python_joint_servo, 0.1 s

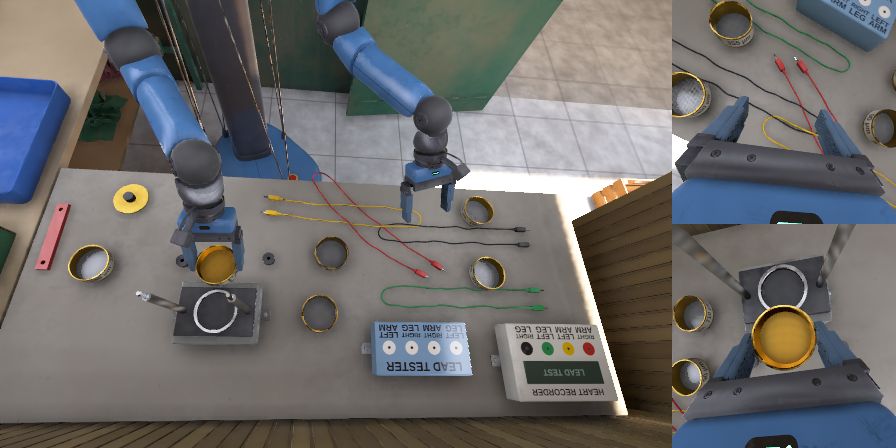R joints -15 13 89 -16 -75 -149, 615 -130 119, 51 -14 -85, -26 -96 0, 81. L joints 19 11 88 12 -65 161, 612 355 104, 58 1 -81, 2 -100 0, 94. Torso joints 778. Camera 835 -9 780, -33 20 -92, 29 95 10
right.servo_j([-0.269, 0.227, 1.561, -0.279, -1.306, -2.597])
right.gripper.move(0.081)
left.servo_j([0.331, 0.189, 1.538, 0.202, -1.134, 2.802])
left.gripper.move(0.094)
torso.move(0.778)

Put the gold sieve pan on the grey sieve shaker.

right.servo_j([-0.257, 0.262, 1.529, -0.292, -1.313, -2.579])
right.gripper.move(0.072)
left.servo_j([0.331, 0.188, 1.541, 0.203, -1.135, 2.801])
